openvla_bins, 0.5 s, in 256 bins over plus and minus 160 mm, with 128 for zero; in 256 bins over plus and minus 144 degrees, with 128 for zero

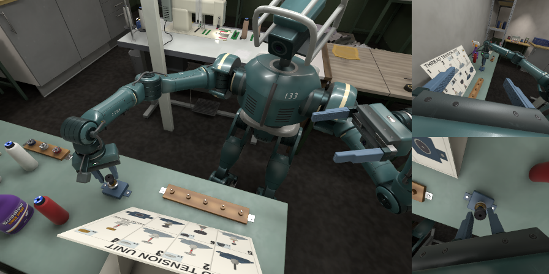R -306 125 659, -1 67 74, -94 25 -24, 32. L 252 -5 429, -98 12 14, 2 -69 73, 110. Base. Camera 1509, 2 -67 -74

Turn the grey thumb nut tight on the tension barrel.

128 128 128 129 92 88 74 128 128 128 128 128 128 255 128 128 128
